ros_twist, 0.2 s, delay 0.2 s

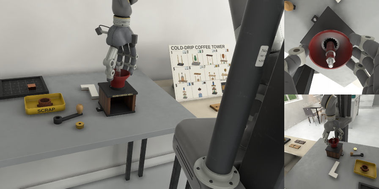R 486 299 160, 3 1 -100, 80 -60 2, 85, tips 0 -57 176, 30 41 178, 0 51 178, -30 43 178. Camera -400 409 491, 88 -21 -43, -19 -98 9

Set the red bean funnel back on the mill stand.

twist: {linear: {x: 0.000, y: 0.001, z: 0.069}, angular: {x: 0.00, y: 0.00, z: 0.00}}
gripper: {position: 0.095}
thumb: {thumb_x: 0.000, thumb_y: -0.017, thumb_z: 0.000}
index: {index_x: 0.000, index_y: 0.020, index_z: 0.001}
middle: {middle_x: 0.000, middle_y: 0.017, middle_z: 0.000}
ring: {ring_x: 0.000, ring_y: 0.021, ring_z: 0.001}
